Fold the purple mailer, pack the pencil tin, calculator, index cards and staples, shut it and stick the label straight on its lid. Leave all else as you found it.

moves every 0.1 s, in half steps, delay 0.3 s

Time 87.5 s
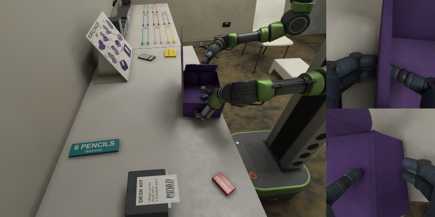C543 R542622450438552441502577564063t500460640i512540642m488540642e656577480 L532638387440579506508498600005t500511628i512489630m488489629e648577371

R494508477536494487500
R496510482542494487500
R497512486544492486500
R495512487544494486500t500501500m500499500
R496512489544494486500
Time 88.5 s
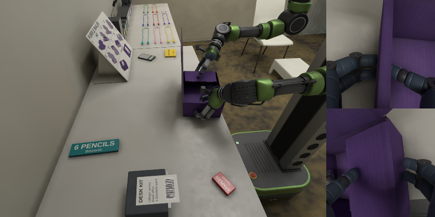C543 R540625441451582469508539592066t500457641i512540642m488541642e654577482 L532638387440579506508499600005t500511628i512489630m488489629e648577371

R498508494524500495500
R497506497514500497500
hold
hold
hold
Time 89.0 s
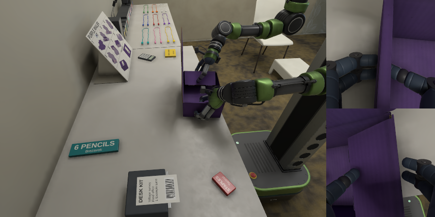C543 R539627441456589490509516598065t500458641i512540642m488541642e650578482 L532638387440579506508499600005t500511628i512489630m488489629e648577371

hold
R498506501502500499500t500505493i500495493m500495493
R498510501506500500500
R499518503510500498500t500505493i500496493m500496493
R497524503515500499500t500506493i500496494m500502502
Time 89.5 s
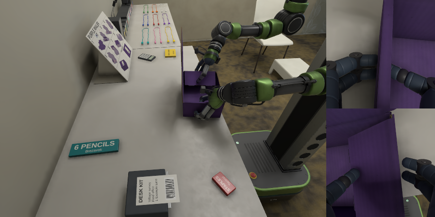C543 R539627441457590491509514599065t500458641i512540642m488540642e649578481 L532638387440579506508499600005t500511628i512489630m488489629e648577371

R496530506516500498500t500504498i500495496m500502504
R496534508516500498500t500502500i500499500m500500502
R496532508515500499500t500505500i500498501m500493496
R496528508512500498500
R496524508508500499500
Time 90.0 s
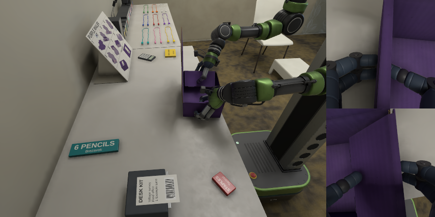C543 R539631442457590498509507599054t500465632i512532632m488539639e648578481 L532638387440579506508498600005t500511628i512489630m488489629e648577371

R497518510t500502499i500499499
R499516509i500499499m500499499
R499514509i500499499
R501510508t500501499i500499499m500499499
R500508506t500503497i500497498m500497496
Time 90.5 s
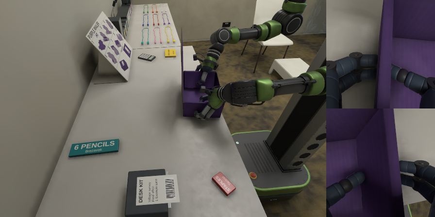C543 R539636443458591503509500600045t500469631i512531632m488532634e646577481 L532638387440579506508498600005t500511628i512489630m488489629e648577371

R500506506498500501500t500504497i500496498m500497496
Rt500504498
Rt500504499m500498499
Ri500498500
L500500500500500500500
